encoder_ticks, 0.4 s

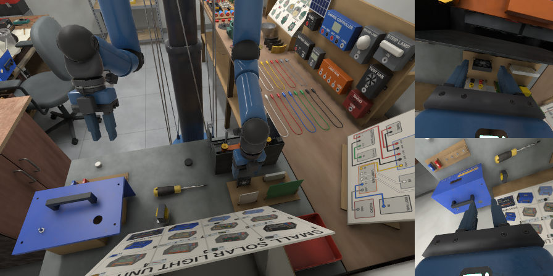R joints 10 -1 132 0 -108 0, 454 -281 317, 37 -7 -93, 18 98 0, 33. L joints -12 16 70 0 -86 12, 515 126 83, -1 0 -100, 0 100 0, 66. Torso joints 845. Base. Camera 861 -76 726, -63 12 -76, 20 98 -1
2161,2035,3547,2047,814,2052,33,1914,2225,2841,2046,1071,2179,66,845,0,0,2048

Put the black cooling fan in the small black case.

2161,2035,3546,2047,814,2052,33,1917,2227,2828,2048,1086,2178,66,845,0,0,2048
